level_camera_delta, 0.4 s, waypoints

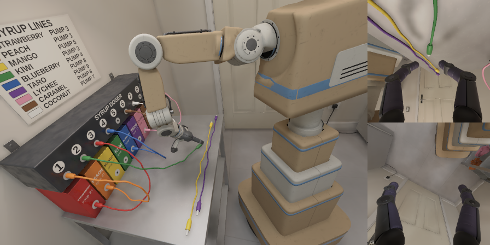R 696 324 954, 0 100 0, -97 0 -25, 126, tips 0 -74 146, 0 74 147. L -63 545 611, 38 81 45, -77 1 64, 42, tips 0 29 146, 0 -29 146. Base. Camera 609, -13 57 81, 98 22 0

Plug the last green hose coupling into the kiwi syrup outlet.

R500500500500500500500 L502511506500506500501t500500500i500499500 B500500500
